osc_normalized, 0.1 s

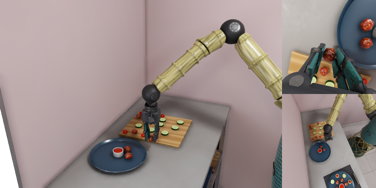R 748 -118 886, -1 -1 -100, 100 1 -1, 31. Base. Camera 383 1049 1659, 31 -86 -41, -94 -33 -1

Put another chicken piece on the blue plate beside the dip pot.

[0.091, 0.121, -0.002, -0.005, -0.004, 0.120, 0.50, 0.000, 0.000, 0.000]
